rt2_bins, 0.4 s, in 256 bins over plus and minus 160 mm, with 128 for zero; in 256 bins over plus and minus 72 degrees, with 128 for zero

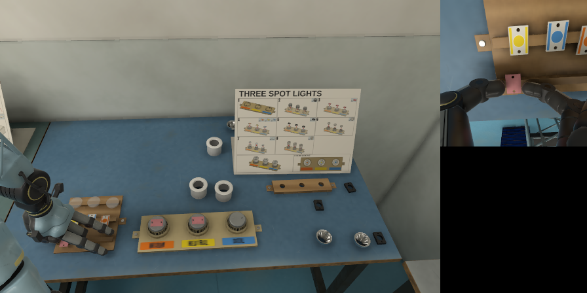R 443 203 19, 0 0 -100, -13 -99 0, 25, tips 0 -25 158, 30 125 157, 0 23 160, -30 124 157. Base. Camera -16 -194 873, 69 -7 -72, -8 -100 2

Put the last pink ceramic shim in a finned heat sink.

0 128 128 128 128 128 128 231 128 132 128 128 128 128 128 124 128 128 128 128 128 128 128
